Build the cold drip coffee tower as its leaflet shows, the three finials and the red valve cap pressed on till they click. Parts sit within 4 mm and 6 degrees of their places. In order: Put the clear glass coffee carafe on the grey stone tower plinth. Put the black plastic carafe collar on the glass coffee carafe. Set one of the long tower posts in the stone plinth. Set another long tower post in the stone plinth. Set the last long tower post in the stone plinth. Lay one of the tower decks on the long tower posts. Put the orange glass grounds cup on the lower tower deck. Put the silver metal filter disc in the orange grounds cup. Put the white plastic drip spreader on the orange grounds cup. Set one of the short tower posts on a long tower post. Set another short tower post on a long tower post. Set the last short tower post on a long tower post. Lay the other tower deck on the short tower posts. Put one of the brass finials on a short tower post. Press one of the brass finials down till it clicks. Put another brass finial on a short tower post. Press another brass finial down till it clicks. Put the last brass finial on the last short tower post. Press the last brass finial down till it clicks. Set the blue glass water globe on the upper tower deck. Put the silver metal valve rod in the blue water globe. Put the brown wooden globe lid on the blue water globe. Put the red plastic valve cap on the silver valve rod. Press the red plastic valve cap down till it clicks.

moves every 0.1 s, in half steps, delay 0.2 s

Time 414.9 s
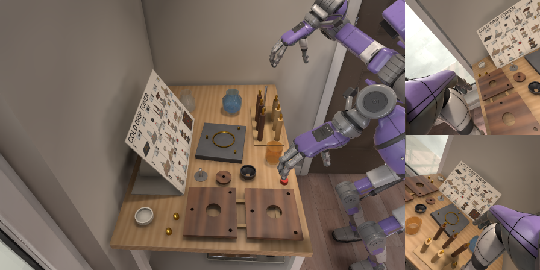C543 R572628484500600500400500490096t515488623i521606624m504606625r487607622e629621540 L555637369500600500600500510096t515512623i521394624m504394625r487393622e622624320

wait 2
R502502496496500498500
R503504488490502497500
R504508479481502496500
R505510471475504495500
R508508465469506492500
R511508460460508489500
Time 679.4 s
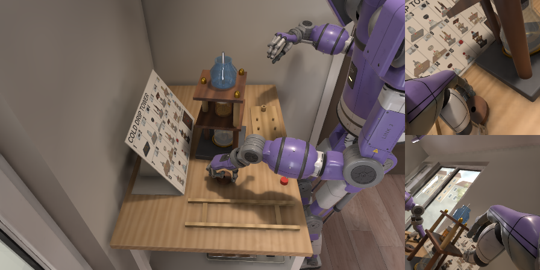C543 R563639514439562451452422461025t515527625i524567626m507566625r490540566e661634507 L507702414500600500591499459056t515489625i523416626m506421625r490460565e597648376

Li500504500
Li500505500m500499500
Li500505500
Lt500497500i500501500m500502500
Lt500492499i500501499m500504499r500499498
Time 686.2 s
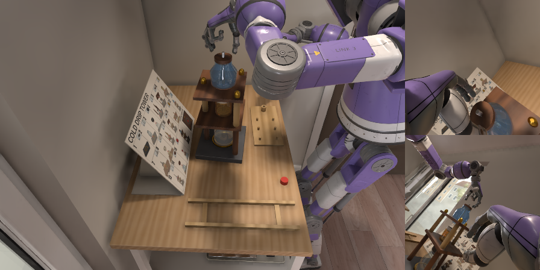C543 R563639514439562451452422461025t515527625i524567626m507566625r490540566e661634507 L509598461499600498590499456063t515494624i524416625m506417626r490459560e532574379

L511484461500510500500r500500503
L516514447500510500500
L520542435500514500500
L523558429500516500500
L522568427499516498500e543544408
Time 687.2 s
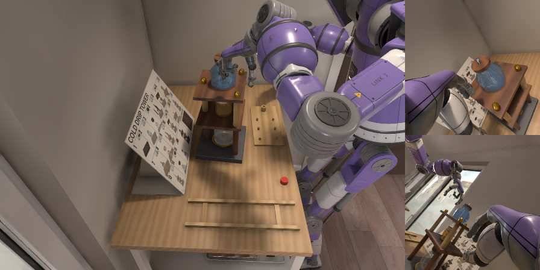C543 R563640514439562451452422461025t515527625i524567626m507566625r490540566e661634507 L519613431499600498577499436072t515497624i524410625m506410625r490460566e546584346

L539574449499516498500
L541578454499516498500
L545580462500518500500
L549578467500520500500
L555580475501520498500
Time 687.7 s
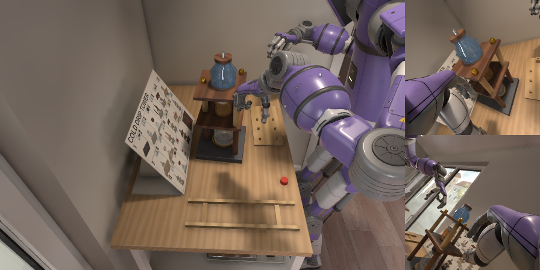C543 R563639514439562451452422461025t515527625i524567626m507566625r490540566e661634507 L528631417499600499566499425072t515497624i524410625m506410625r490460566e567590328

L558582483501518498500
L561582488500518500500
L564582491500518500500
L567584493500520500500
L561584494500518500500
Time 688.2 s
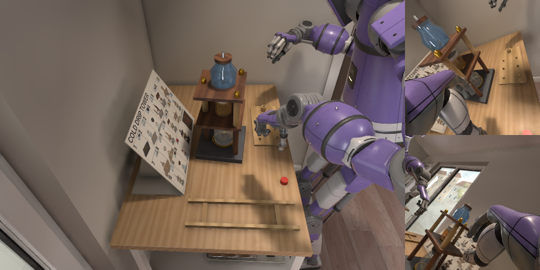C543 R563639514439562451452422461025t515527625i524567626m507566625r490540566e661634507 L546656410499600499550500413072t515497624i524410625m506410625r490460566e581592321

L551588495500514500500e509522503
L541588496502512499500e503528510
L526582496501508498500
L514570498499504498500
L504552501
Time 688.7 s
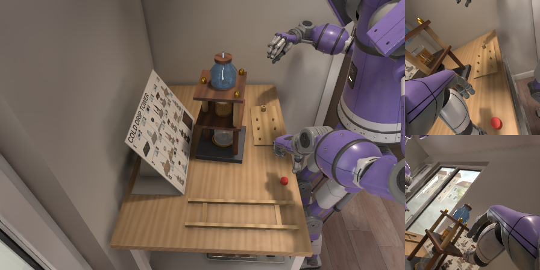C543 R563640514439562451452422461025t515527625i524567626m507566625r490540566e661634507 L560680409500600500537500407072t515497624i524410625m506410625r490460566e586599321

L502536499
L500518500
L500504500
hold
hold
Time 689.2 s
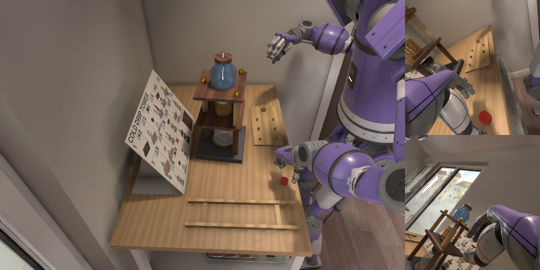C543 R563639514439562451452422461025t515527625i524567626m507566625r490540566e661634507 L561691409500600500536500407072t515497624i524410625m506410625r490460566e586605324

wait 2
L500518500t500494500i500506500m500505500
L500534500t500488500i500512500m500511500
L500544500500502500500t500488500i500513500m500512500
L498546501t499500500i500501500m500503500
L500538500t500496500i500502500m500502499r500500498
L500526500t499500500i500502500m500503500r501500500
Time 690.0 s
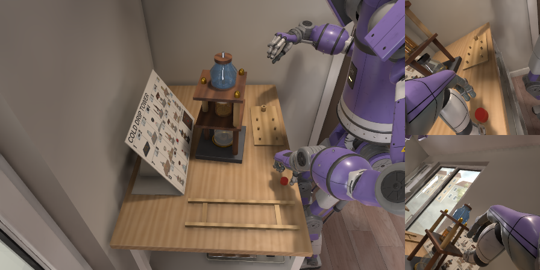C543 R563639514439562451452422461025t515527625i524567626m507566625r490540566e661634507 L561696409500600500536500407057t515489624i524418625m506417626r490460566e586609326

L500514500t500496500i500505500m500505500
Lt500500499i500501500m500501500r500500501
Lt500495500i500502500m500501500r500500499
Lt500493500i500503500m500502500r500500497
Lt500499500i500502500m500502500r500501500
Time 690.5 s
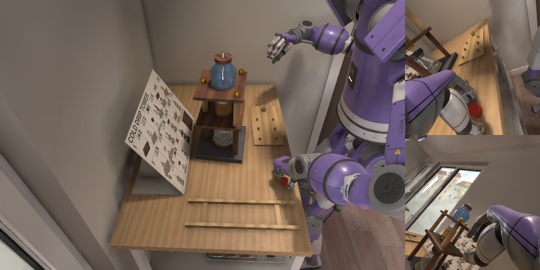C543 R563639514439562451452422461025t515527625i524567626m507566625r490540566e661634507 L561703409500600500535500406047t515485624i524424625m506423625r490460566e585612328

Lt500496500i500505500m500505500r500500501
Lt500496500i500505500m500505500
Lt500496500i500505500m500505500
Lt500496500i500505500m500505500
Lt500496500i500505500m500505500
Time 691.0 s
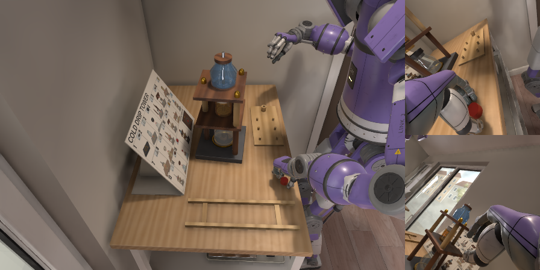C543 R563639514439562451452422461025t515527625i524567626m507566625r490540566e661634507 L561703409500600500535500406036t515479624i524429625m506428625r490460566e586612328

Lt500496500i500505500m500505500
Lt500496500i500505500m500505500
Lt500496500i500505500m500505500
Lt500499500i500501500m500501500
Lt500495499i499502499m500501499
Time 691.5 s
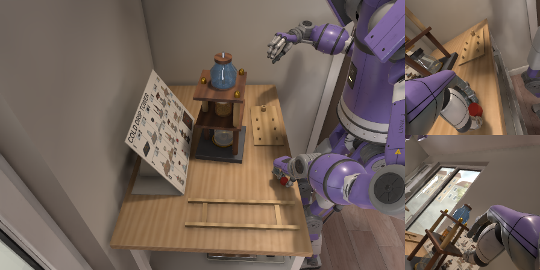C543 R563639514439562451452422461025t515527625i524567626m507566625r490540566e661634507 L561703409500600500535500406024t515474624i524436626m506435625r490460566e586612328

Lt501490497i499504498m500503498r500500497
hold
Lt501491498i499505499m500505499r500500497
L500496500r500500497
L500482500r500500497
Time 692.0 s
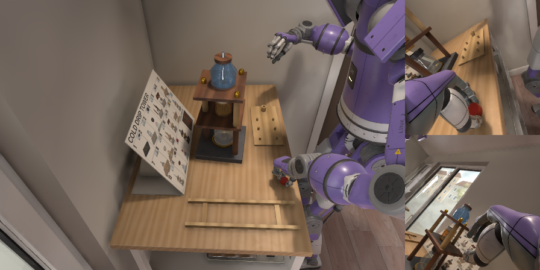C543 R563639514439562451452422461025t515527625i524567626m507566625r490540566e661634507 L561703409500600500535500406021t515473624i524437625m506436625r490460564e586612328

L498464501r500500497
L495444504
L493428506r500499497
L489416512
L481408520
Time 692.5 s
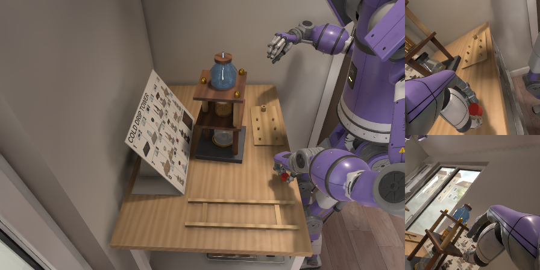C543 R563639514439562451452422461025t515527625i524567626m507566625r490540566e661634507 L560696409500600500535500406021t515473624i523437625m506437625r490460559e585608325

L473406529500502500500r500499498
L467408535
L462408541e456482513
L462412541e449484519
L460412541
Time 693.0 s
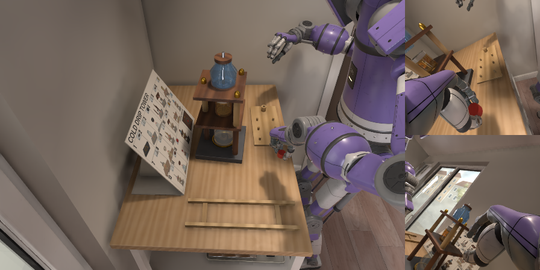C543 R563639514439562451452422461025t515527625i524567626m507566625r490540566e661634507 L554671415499600500534500406021t515473624i523437625m506437625r490458556e581601324

L459412544
L461410543500502500500
L460412541
L458410542
L460412541
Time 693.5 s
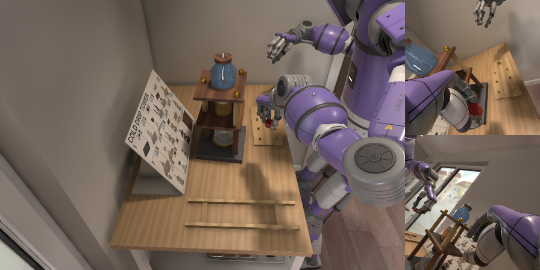C543 R563639514439562451452422461025t515527625i524567626m507566625r490540566e661634507 L544647427500600500534500406021t515473624i523437625m506437625r490458556e566597331

L460412541e444462544
L459410544e445456546
L458412542
L460412541502502499500
L461410543
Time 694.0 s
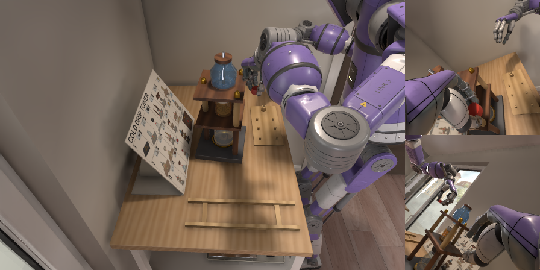C543 R563639514439562451452422461025t515527625i524567626m507566625r490540566e661634507 L532621438500600500533500406021t515473624i523437625m506437625r490458556e550587343

L459410544
L458410542501500502500
L460414541
L462418541
L463426538
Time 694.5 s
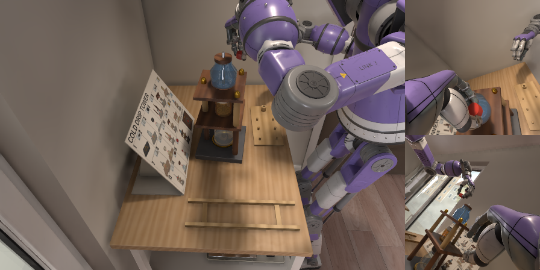C543 R563639514439562451452422461025t515527625i524567626m507566625r490540566e661634507 L521597450500600500532500405021t515473624i523437625m506437625r490458556e539575358

L468450532e488462543
L474480526t500491498i500504499r499499500e493478531
L480514518500502500500
L487540512
L492560507
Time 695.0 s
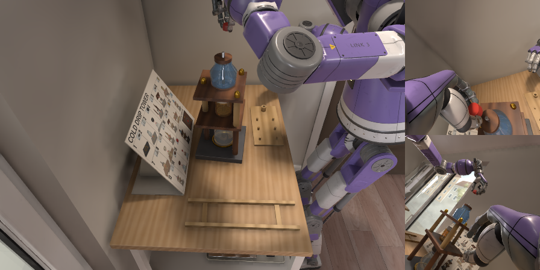C543 R563639514439562451452422461025t515527625i524567626m507566625r490540566e661634507 L512581459500600500532500405021t515473624i524437625m506437625r490458556e534565371

L499562502
L500552500
L500536500
L500520500
hold
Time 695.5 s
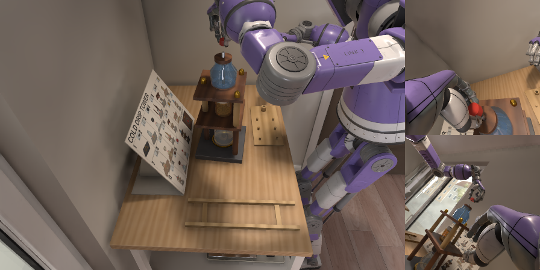C543 R563639514439562451452422461025t515527625i524567626m507566625r490540566e661634507 L510595461500600500532500405021t515473624i524437625m506437625r489457556e534573371

L500500500
hold
L500502500
L496508499499500498500
L494516500498500494500
L496518501
L498514501
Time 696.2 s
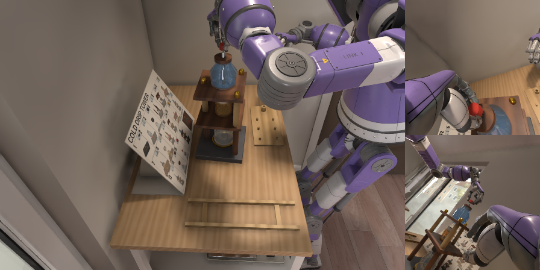C543 R563639514439562451452422461025t515527625i524567626m507566625r490540566e661634507 L510598461500600500532500405021t515473624i524437625m506437625r489457556e534575370

L500512500
L502512499
hold
L500502500
hold
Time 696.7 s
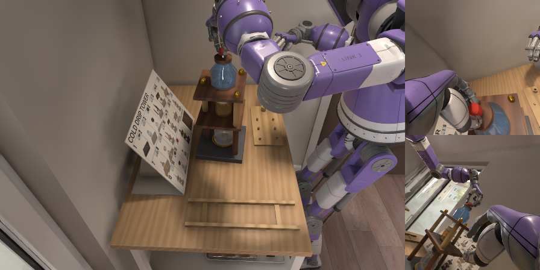C543 R563639514439562451452422461025t515527625i524567626m507566625r490540566e661634507 L509602461502600499532499405021t515473624i524437625m506437625r489457556e534577371

hold
Lt501493499i499503499m500503499
L500498500t500498500i500501500m500501500
L500496500t500501500i500499500m500499500
L500494500t500501500
L500488500501500502500t500502500i500498500m500498500
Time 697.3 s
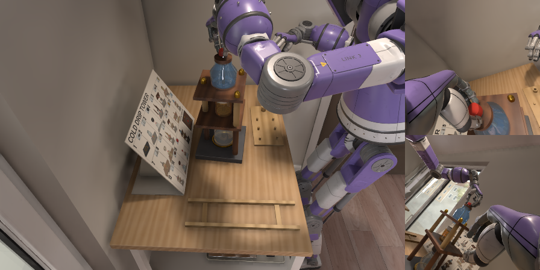C543 R563639514439562451452422461025t515527625i524567626m507566625r490540566e661634507 L509602461502600499532499405022t515474625i524437626m506437626r489457556e534577371

L502482499t500502500i500497500m500497500
L501480498501500504500t500504500i500493500m500493500r500501502
L501482498t500503500r500501505
Lt500501500r501503506
Lt500499500i500499500m500499500r501502507
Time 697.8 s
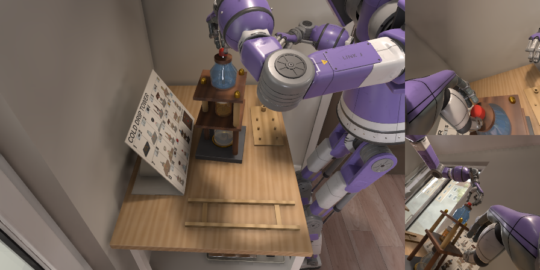C543 R563639514439562451452422461025t515527625i524567626m507566625r490540566e661634507 L510599461501600500531500405029t515477625i524433626m506433626r489457556e534575370

hold
Lr500500503
L499500502r500500502
L496500514
L493500525e494488523
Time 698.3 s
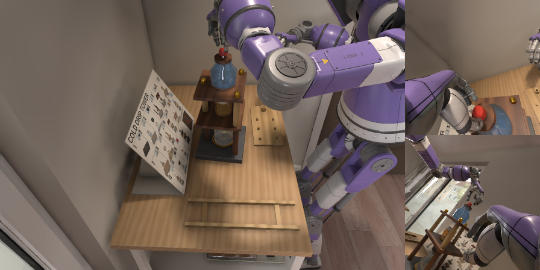C543 R563639514439562451452422461025t515527625i524567626m507566625r490540566e661634507 L510598461500600500532500405034t515477625i524429626m507429626r490460565e534575370

L492500529
L493502527
L496510516
L499516504
L500520500
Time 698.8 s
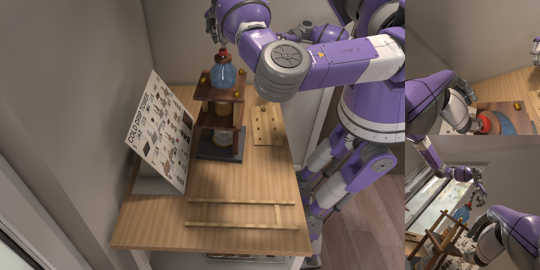C543 R563639514439562451452422461025t515527625i524567626m507566625r490540566e661634507 L508598467500600500531500405034t515477625i524429626m507429626r490460566e533573376

L499526498
hold
hold
L498512501
L499500498500500500500t501502501
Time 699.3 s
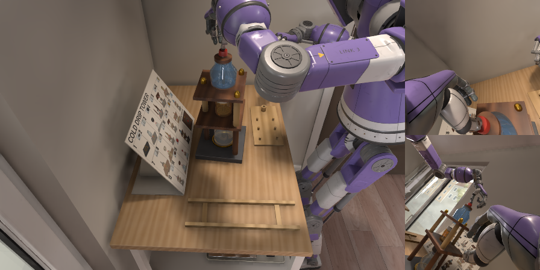C543 R564639514439562451452422461025t515527625i524567626m507566625r490540566e661634507 L508599467500600500532500405032t515476624i524429626m507429626r490460566e533574376

L501494496
L503490491
L508490479
L510496470t500499500
L507508475
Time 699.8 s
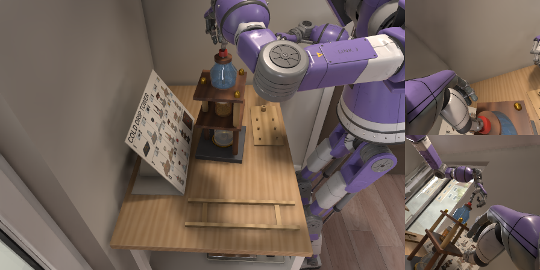C543 R563639514439562451452422461025t515527625i524567626m507566625r490540566e661634507 L508598466500600499532499405034t515478625i524429626m507429626r490460566e533574376

L504518484
L502524493
L499522498
L499514498
hold
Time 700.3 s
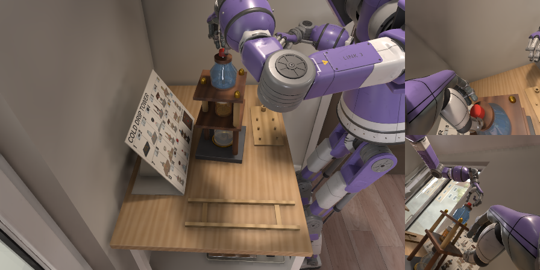C543 R563639514439562451452422461025t515527625i524567626m507566625r490540566e661634507 L510600461500600500532500405033t516477625i524429626m507429626r490460566e534576370

hold
hold
L501500502t499494500i500506500m500506500
hold
L500500500t500494500i500506500m500506500
Li500506500
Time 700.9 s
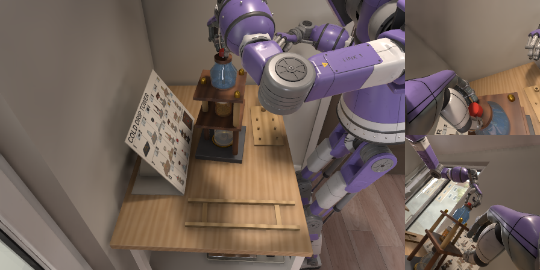C543 R563639514439562451452422461025t515527625i524567626m507566625r490540566e661634507 L510602461500600500532500405028t515474625i524432626m507432626r490460566e534577369

Lt500499499i499504499m500501499
Lt500494498m500503498
Lt501488497i499503499m500505498r500500497
Lt501491498i500502499m500503499
Lr500500497
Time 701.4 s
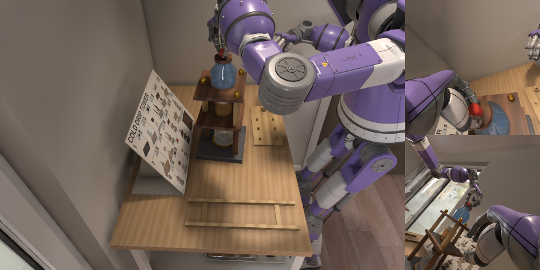C543 R563639514439562451452422461025t515527625i524567626m507566625r490540566e661634507 L510602461500600500532500405023t515473625i524436625m507435625r490460566e534577369

Li499503499r500500497
L500494500m499504499r500500497
L500484500
L502478499i500504499m500504499r500499498
L502478499
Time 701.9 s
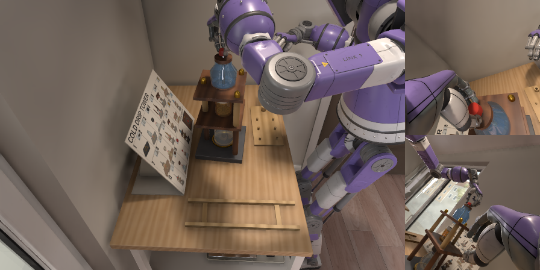C543 R563639514439562451452422461025t515527625i524567626m507566625r490540566e661634507 L510601461500600500532500405022t515472624i524435625m506434625r490460561e534577370

L500482500r500499498
L500490500t500492498i499504499r500499498
hold
hold
L499508498m500505498
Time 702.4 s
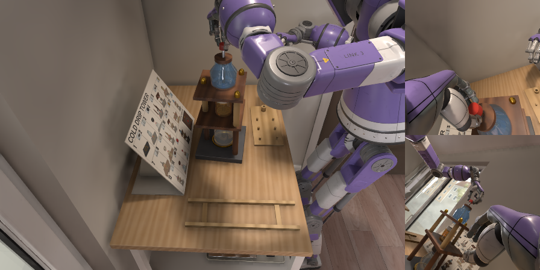C543 R563639514439562451452422461025t515527625i524567626m507566625r490540566e661634507 L510597461500600500532500405022t515472624i524435625m507434626r490458558e534574370

L499514498i499505499r499499499
L500518500t500491498
L500516500
L500516500
L500514500
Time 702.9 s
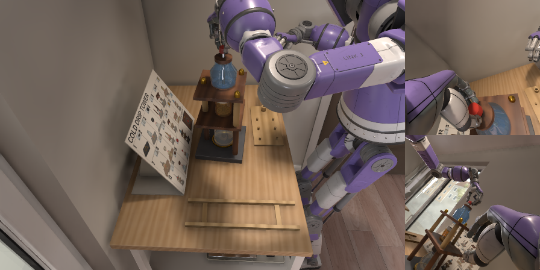C543 R563639514439562451452422461025t515527625i524567626m507566625r490540566e661634507 L510600461500600500532500405022t515472624i524436625m507435625r489457557e534576370

L500510500
hold
hold
Lt500493498i500503499m500503499
L500498500t500498500i500501500m500501500
L500496500t500501500i500499500m500499500
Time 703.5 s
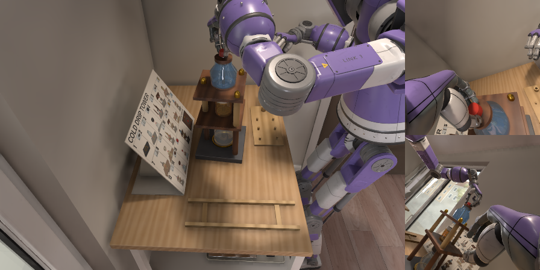C543 R563639514439562451452422461025t515527625i524567626m507566625r490540566e661634507 L510602461500600500532500405022t515472624i524436625m507435625r489457556e534577369

L500494500t500501500i500499500m500499500
L500486500t500502500i500498500m500498500
L500474500t500502500i500497500m500497500
L500456500t500505500i500494500m500494500r500501501e497468505
L500440500t500510500i500489500m500490500r500501505
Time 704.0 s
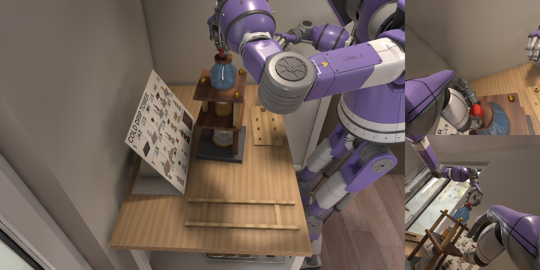C543 R563639514439562451452422461025t515527625i524567626m507566625r490540566e661634507 L510600460500600500532500405026t515474625i524434626m507433626r489457556e534577369

L500424500t500514500i500485500m500486500
L500416500t501517500i500483500m500484500r501501506
L501412502m500488500r501501505
L500416500
L502428499r500501502
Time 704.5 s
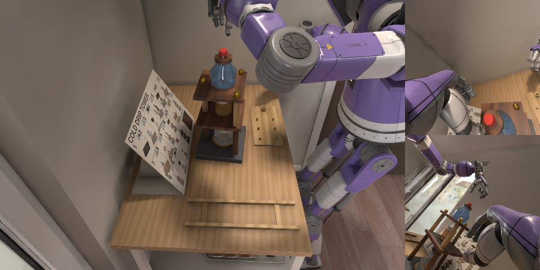C543 R563639514439562451452422461025t515527625i524567626m507566625r490540566e661634507 L510581460500600500532500405062t515491625i524415626m507415626r490459563e534566372

L500442500
L500456500
L500470500
L500484500
hold
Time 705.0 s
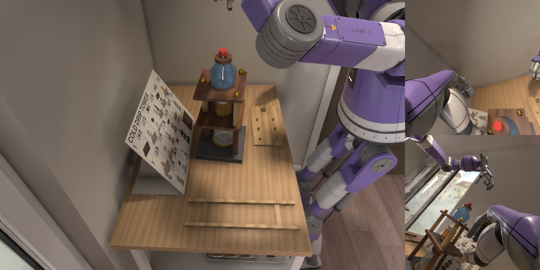C543 R563639514439562451452422461025t515527625i524567626m507566625r490540566e661634507 L510564461500600500532500405070t515496625i524411626m507411626r490460566e534556377

hold
hold
hold
hold
hold
